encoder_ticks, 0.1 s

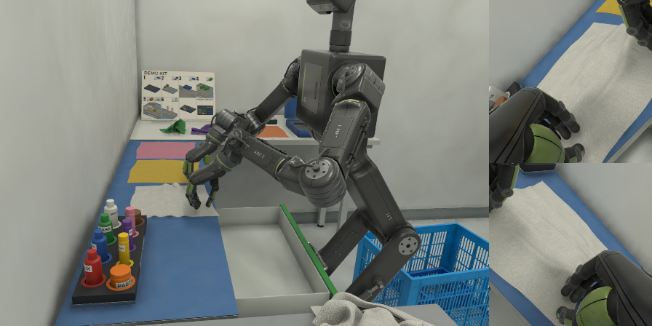R joints 34 26 -57 113 17 -82 48, 444 -54 829, -1 0 -100, 97 24 -1, 13, tips 15 33 125, 21 61 126, 4 60 125, -13 61 122, -27 63 110. L joints 39 43 -63 119 24 -73 54, 442 128 830, 1 0 -100, -97 24 -1, 14, tips 15 -32 124, 21 -61 125, 4 -60 125, -12 -61 122, -28 -63 109. Torso joints 433. Base. Camera 526 1208 1321, -17 -93 -32, -98 17 5
2433,2348,1403,3336,2241,1110,2594,13,15,33,125,21,61,126,4,60,125,-13,61,122,-27,63,110,2488,2540,1333,3396,2319,1222,2657,14,15,-32,124,21,-61,125,4,-60,125,-12,-61,122,-28,-63,109,433,0,0,2048

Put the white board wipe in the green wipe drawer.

2437,2347,1405,3335,2244,1105,2592,12,15,33,125,21,61,126,4,60,125,-13,61,122,-27,63,110,2490,2541,1334,3398,2323,1220,2656,13,15,-32,124,21,-61,125,4,-61,125,-12,-61,122,-28,-63,109,433,0,0,2048
